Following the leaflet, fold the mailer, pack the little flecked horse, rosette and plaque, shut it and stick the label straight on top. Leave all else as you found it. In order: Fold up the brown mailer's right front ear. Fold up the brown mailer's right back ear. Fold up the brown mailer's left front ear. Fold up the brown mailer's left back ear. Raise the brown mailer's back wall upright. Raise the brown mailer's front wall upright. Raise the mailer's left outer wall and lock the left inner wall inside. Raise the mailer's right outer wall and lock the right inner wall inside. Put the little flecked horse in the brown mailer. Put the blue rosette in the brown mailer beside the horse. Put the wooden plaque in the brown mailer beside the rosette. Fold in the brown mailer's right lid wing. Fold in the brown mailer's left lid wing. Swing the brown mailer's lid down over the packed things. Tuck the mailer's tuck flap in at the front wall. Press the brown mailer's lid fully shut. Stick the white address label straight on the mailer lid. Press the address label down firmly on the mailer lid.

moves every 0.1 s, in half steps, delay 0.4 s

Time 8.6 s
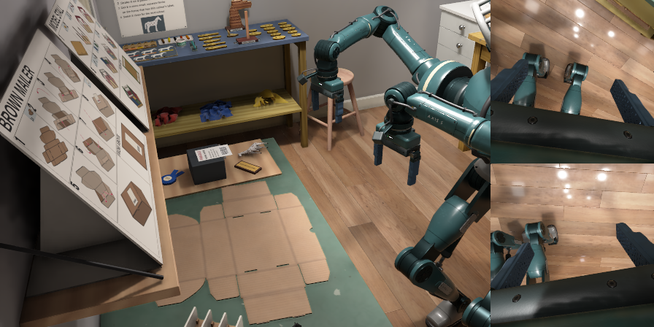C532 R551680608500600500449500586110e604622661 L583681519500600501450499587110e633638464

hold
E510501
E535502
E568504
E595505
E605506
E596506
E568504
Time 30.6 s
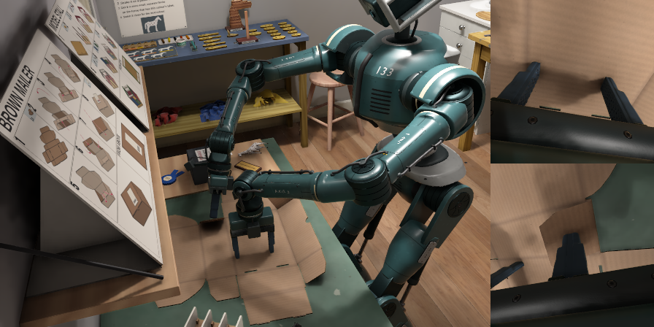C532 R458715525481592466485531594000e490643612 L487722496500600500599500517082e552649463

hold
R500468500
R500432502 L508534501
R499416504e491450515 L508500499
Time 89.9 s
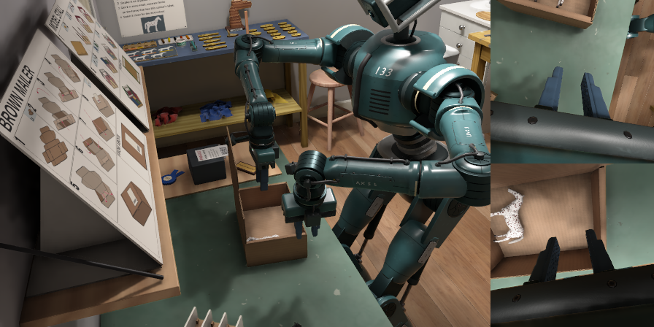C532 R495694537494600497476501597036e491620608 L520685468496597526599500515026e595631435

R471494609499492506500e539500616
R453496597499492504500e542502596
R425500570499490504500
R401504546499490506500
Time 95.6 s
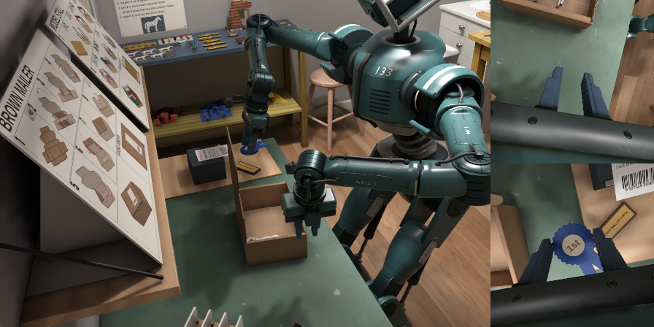C532 R489689574473596494478500598054e498617649 L520685468496597526599500515026e595631435

R506512379498512500500e495510375
R504512381498512500500e507508375
R506516381498512502500
R507520386498512502500
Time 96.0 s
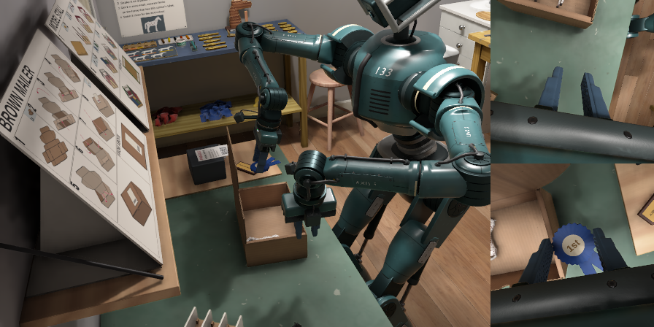C532 R492692552473596497487499599054e492616627 L519685468496597526599500515026e595631435

R507516424498508500500
R501508472
hold
hold
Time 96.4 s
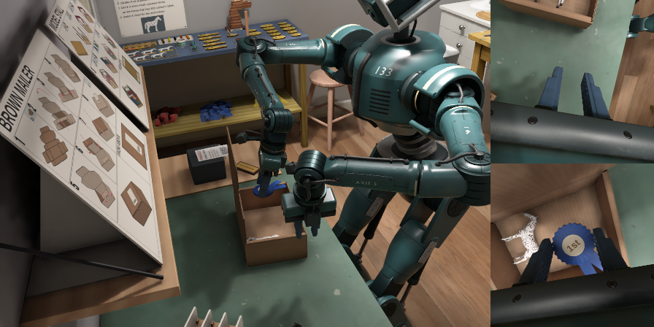C532 R495696522472596500498500600054e494621593 L519685468496597526599500515026e595631435

hold
hold
R500526500
R500552500
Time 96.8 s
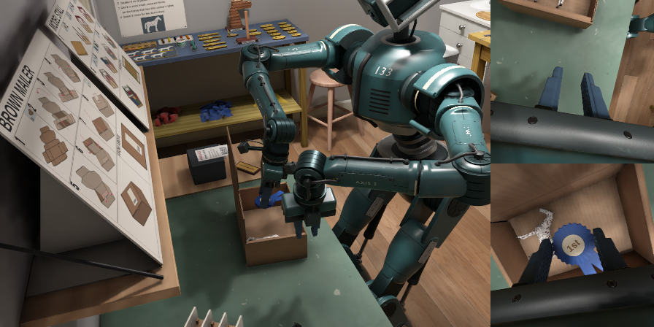C532 R495697519473596499499500600054e495623590 L519685468496597526599500515026e595631435

R500562502
R500560500e504526487
R500560500500500502500e504528487 Le498498500
R500556500e503532492
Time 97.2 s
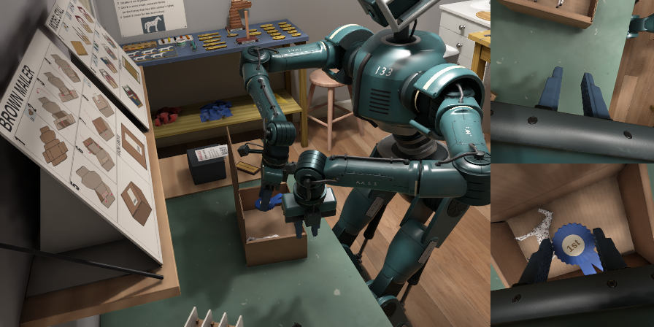C532 R495701519473596500499500600054e495624589 L520685468496597526599500515026e595631435

R500544500500500500500
R500532500
R500518500
R502508500500500500510
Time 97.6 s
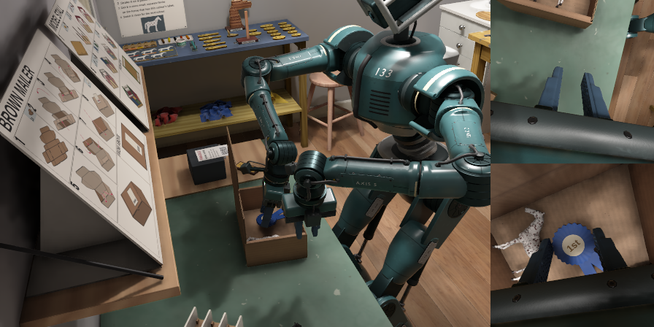C532 R495714519472596500500500600054e496631587 L519685468496597526599500515026e595632435

R500502500500500500509
R500502500
hold
hold
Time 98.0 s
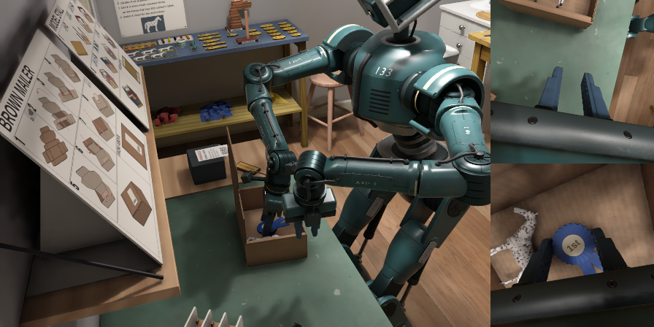C532 R495720519472596500500500600054e496636586 L519685468496597526599500515026e595631435

hold
R500486500
R500468500
R502442502
R503420507e493450519
